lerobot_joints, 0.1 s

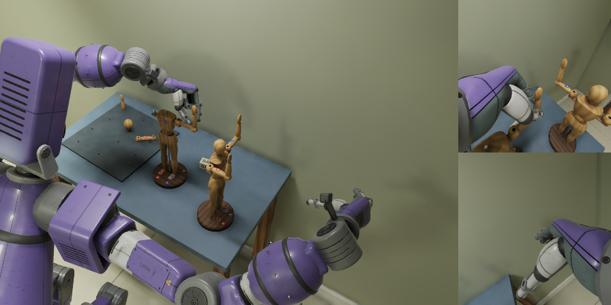R joints 131 111 -48 62 108 -80 29, 311 -695 359, 67 47 -57, 57 -82 0, 96, tips 15 -12 123, 21 106 124, 4 106 125, -13 107 122. L joints 149 0 -83 74 103 -53 58, 494 -268 309, -33 -48 -81, -83 56 1, 4, tips 15 -32 124, 16 -58 126, 6 -45 63, -11 -43 56. Torso joints 230. Base. Camera -340 -616 1094, 68 19 -71, 33 -94 6
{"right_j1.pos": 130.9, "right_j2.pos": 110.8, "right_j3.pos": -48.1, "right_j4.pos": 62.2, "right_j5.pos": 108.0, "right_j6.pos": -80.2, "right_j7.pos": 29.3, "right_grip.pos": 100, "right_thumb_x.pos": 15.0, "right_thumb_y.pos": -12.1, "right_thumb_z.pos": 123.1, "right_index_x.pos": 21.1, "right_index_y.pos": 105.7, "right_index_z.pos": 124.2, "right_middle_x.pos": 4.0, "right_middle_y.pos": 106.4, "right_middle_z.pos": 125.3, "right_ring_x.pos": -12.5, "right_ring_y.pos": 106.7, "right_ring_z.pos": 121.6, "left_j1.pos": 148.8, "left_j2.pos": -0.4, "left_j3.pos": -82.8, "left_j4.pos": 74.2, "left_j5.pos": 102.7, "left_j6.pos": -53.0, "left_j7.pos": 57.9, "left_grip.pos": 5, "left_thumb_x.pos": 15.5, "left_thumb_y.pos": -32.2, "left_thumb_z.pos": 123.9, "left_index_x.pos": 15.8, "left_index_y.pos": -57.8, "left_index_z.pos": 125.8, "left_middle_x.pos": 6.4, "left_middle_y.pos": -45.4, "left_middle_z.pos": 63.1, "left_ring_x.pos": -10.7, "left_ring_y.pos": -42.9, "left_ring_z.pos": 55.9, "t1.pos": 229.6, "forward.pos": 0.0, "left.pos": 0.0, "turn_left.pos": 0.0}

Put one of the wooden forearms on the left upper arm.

{"right_j1.pos": 130.9, "right_j2.pos": 110.8, "right_j3.pos": -48.1, "right_j4.pos": 62.2, "right_j5.pos": 108.0, "right_j6.pos": -80.3, "right_j7.pos": 29.3, "right_grip.pos": 100, "right_thumb_x.pos": 14.9, "right_thumb_y.pos": -12.0, "right_thumb_z.pos": 123.1, "right_index_x.pos": 21.1, "right_index_y.pos": 105.6, "right_index_z.pos": 124.3, "right_middle_x.pos": 3.9, "right_middle_y.pos": 106.3, "right_middle_z.pos": 125.3, "right_ring_x.pos": -12.6, "right_ring_y.pos": 106.7, "right_ring_z.pos": 121.6, "left_j1.pos": 148.7, "left_j2.pos": -0.3, "left_j3.pos": -83.0, "left_j4.pos": 74.5, "left_j5.pos": 102.5, "left_j6.pos": -52.9, "left_j7.pos": 58.0, "left_grip.pos": 0, "left_thumb_x.pos": 16.0, "left_thumb_y.pos": -35.7, "left_thumb_z.pos": 122.9, "left_index_x.pos": 16.3, "left_index_y.pos": -53.3, "left_index_z.pos": 124.3, "left_middle_x.pos": 6.3, "left_middle_y.pos": -45.5, "left_middle_z.pos": 63.0, "left_ring_x.pos": -10.2, "left_ring_y.pos": -42.5, "left_ring_z.pos": 56.2, "t1.pos": 229.6, "forward.pos": 0.0, "left.pos": 0.0, "turn_left.pos": 0.0}
